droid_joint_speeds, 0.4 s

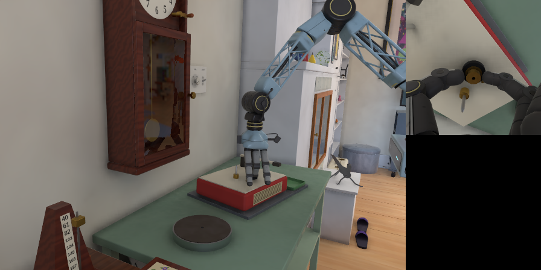R joints 8 42 34 110 144 -40 111, 648 200 850, -1 0 -100, -46 89 0, 29, tips 0 -27 157, 30 125 157, 0 25 160, -30 115 165. Torso joints 470. Camera 333 1314 1220, 42 -89 -19, -90 -43 2

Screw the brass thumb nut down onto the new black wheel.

[0.27, 0.15, 0.38, 0.00, -0.37, -0.16, -1.38, 0.87, 0.000, 0.014, 0.000, 0.000, 0.000, 0.000, 0.000, -0.012, 0.000, 0.000, 0.015, -0.011, 0.000]
